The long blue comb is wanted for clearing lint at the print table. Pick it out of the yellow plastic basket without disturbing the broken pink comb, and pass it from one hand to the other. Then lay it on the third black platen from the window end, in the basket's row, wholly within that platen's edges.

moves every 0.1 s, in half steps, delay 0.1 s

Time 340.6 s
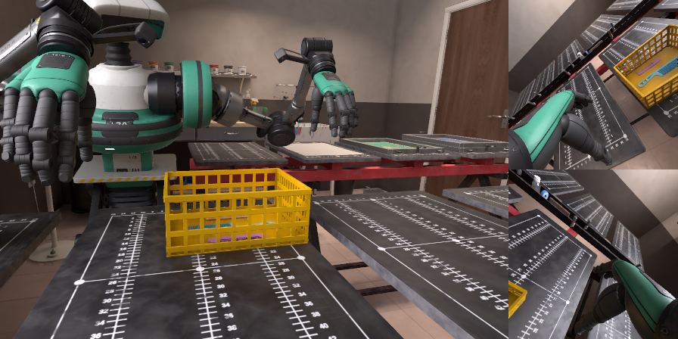C513 R442526345499600500525500403096t515488623i521606624m504606625r487607622l472604602e363516388 L540520431501600500476500597096t515512623i521394624m504394625r487393622l472396602e522528516

hold
Lm500502500
Li498500500m500519499r500511501l500502501
Li496500500m500544485r500542494l502524507
Li495500500m501556462r502564467l506554496
Li496500500m502543456r503553448l507562469
Lm502520467r502526452l504540454
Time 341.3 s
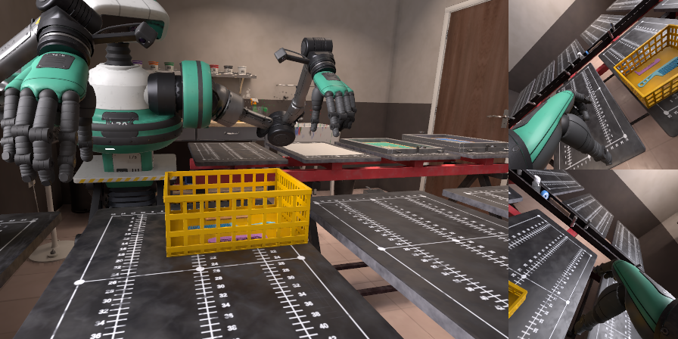C513 R442526345499600500525500403096t515488623i521606624m504606625r487607622l472604602e363516388 L540520431501600500475500597074t515512623i516395624m505451593r489456593l477448600e522528516

Lm501505486l502514464
Lm501502493r500500492l501500484
Lm500500495l501500497
Rm500498500 Lr500499499l501500498
Ri498500500m500481499r500489501l500498501 Ll500500498
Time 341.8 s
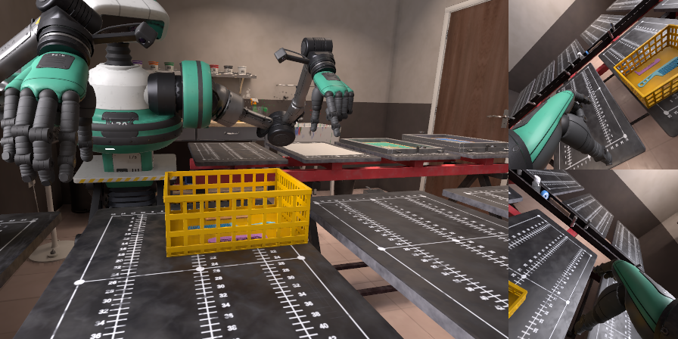C513 R442526345499600500525500403096t515488623i521606624m504606625r487607622l472604602e363516388 L540520431501600500475500597072t515512623i515395624m506457575r490460567l479461563e522528516

Ri496500500m500456485r500458494l502476507
Ri495500500m502444462r502436467l506446496 Ll500500498
Ri496500500m502457456r503447447l507438468
Rm502480467r502475452l504460454
Rl502486464 Ll500500499
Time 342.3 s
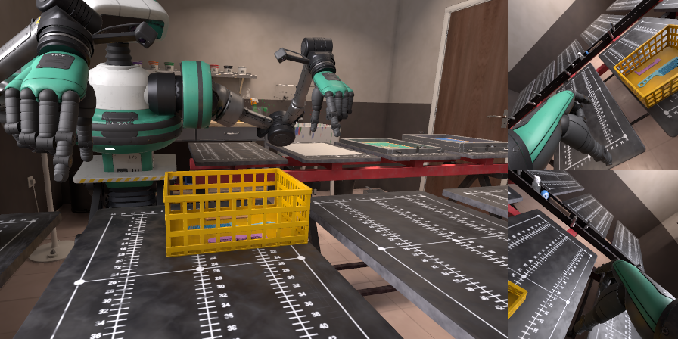C513 R442526345499600500525500403072t515488623i516605624m506544582r490540575l478539578e363516388 L540520431501600500475500597072t515512623i515395624m506456574r490460566l478461561e522528516

Rm500498493r500500493l501500485
Ri500497501m500500495r500500497l501501493
R508500510t500506501i500489501
R522502526t500511502i500484500e507486498
R540504545t500512501i500486496l500500499e511468497
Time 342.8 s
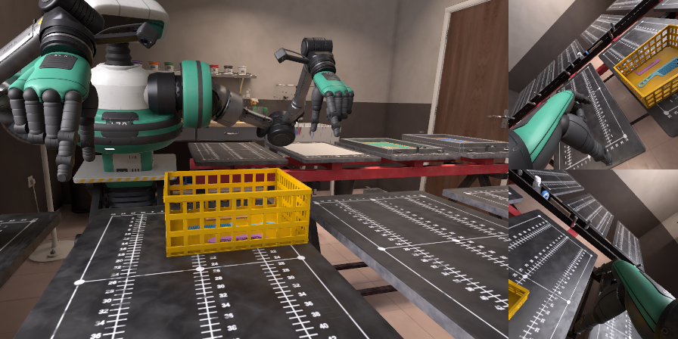C513 R444526347499600500525500403061t515493624i515594625m506544574r490540566l479540560e363515388 L540520431501600500475500597072t515512623i515395624m506456574r490460566l478461560e522528516

R555506559t500511500i500488489e519454497
R568508575t500510494i501488484e531448502 L500498502
R572512582t500511487i500493488e546460507
R574512583t500512483i500497492e555466512
R574520583t500505491i500499498e562476518
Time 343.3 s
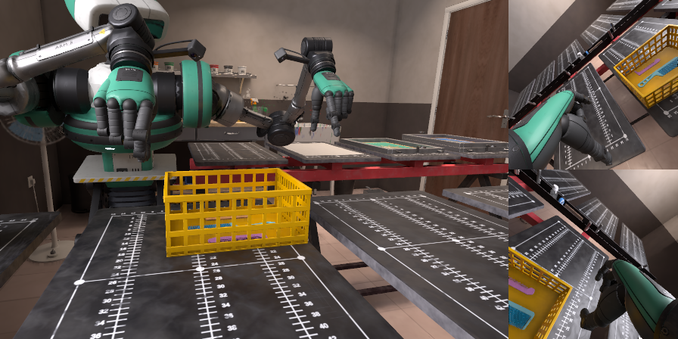C513 R461529366499600500525500403034t516512614i516578609m506544574r490540566l478539559e373504389 L540520431501600500475500597072t515512623i515395624m506456574r490460566l478461560e522528516

R573522580t500505493i500499499e561474521
R571526580t500503499i501496499m500500499e560462525
R561534569t500501498i500499500m501500500e549460525
R546538553t500500499i500501500e540470522
R529534532m500500501e525492515
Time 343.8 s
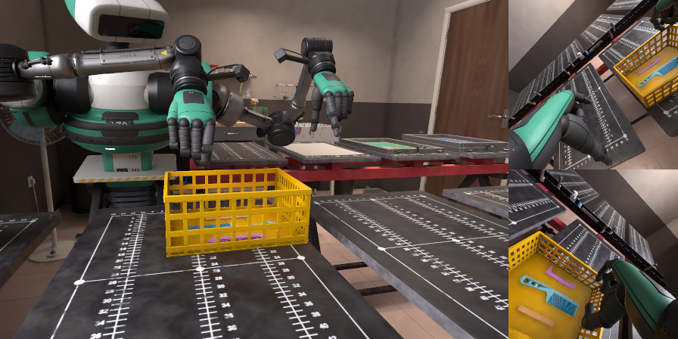C513 R477536383499600500525500403028t516516608i516576607m506544574r490540566l478539559e386496394 L540520431501600500475500597072t515512623i515395624m506456574r490460566l478461560e522528516

R515528516i500501500e511504507
R505518505500498498500e502508500
hold
hold
hold
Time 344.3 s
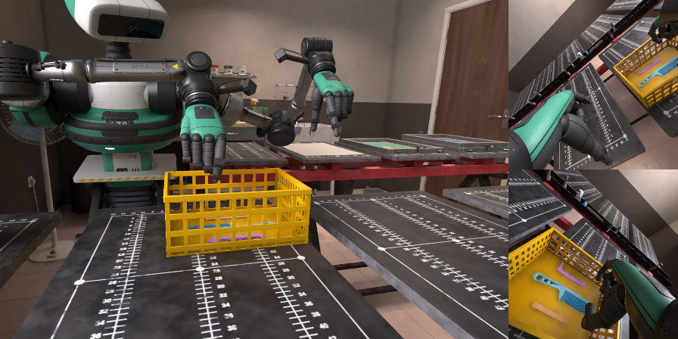C513 R480541387500600500525500403029t516516607i516577607m506544575r490540566l478539559e389496396 L540520431501600500475500597072t515512623i515395624m506456574r490460566l478461560e522528516

hold
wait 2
R500536500
R500574500
R500596500
R498592500e500560500
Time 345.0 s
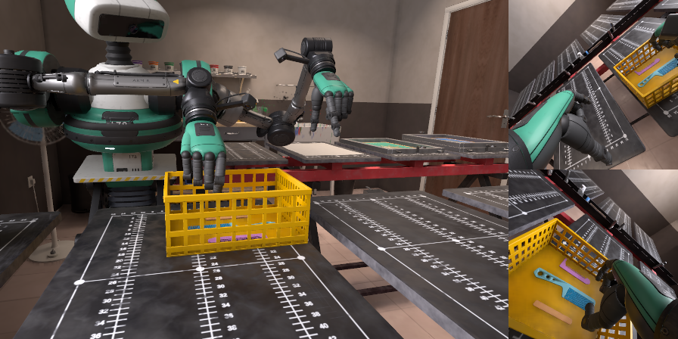C513 R480553386500600500525500403029t516516607i516577607m506544575r490540566l478539559e389502395 L540520431501600500475500597072t515512623i515395624m506456574r490460566l478461560e522528516

R498574500e501556502
R500552500e501548504
R500530500e501532504
R500518502e501526504
hold
